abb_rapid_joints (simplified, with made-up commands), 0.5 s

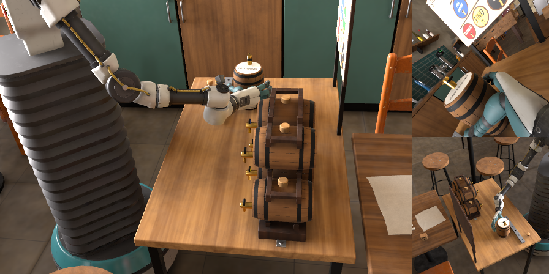R joints 16 22 56 121 -33 -22, 580 -262 90, 53 83 -17, 85 -53 0, 96, tips 15 -22 117, 21 116 119, 4 116 120, -12 117 116, -28 112 97. Torso joints 428. Base. Camera -124 -1453 918, 31 73 -60, 88 -46 -10
MoveAbsJ [16.3,22.4,56.3,121.3,-33.1,-21.9], v10, fine, tool0;
g_MoveTo 96.0;
Set_thumb [15.5,-21.6,117.2];
Set_index [20.6,115.6,118.7];
Set_middle [4.2,116.0,119.5];
Set_ring [-12.5,116.7,116.0];
Set_little [-27.5,111.7,96.9];
Set_torso [427.6];
Set_base [0.0,0.0,0.0];

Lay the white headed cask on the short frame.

MoveAbsJ [21.2,21.3,44.3,132.3,-39.8,-33.5], v100, fine, tool0;
Set_thumb [15.3,-21.8,117.1];
Set_index [20.6,116.0,118.1];
Set_middle [4.2,115.9,119.6];
Set_ring [-12.4,117.0,115.7];
Set_little [-27.9,113.5,95.4];
Set_base [0.1,0.2,0.0];
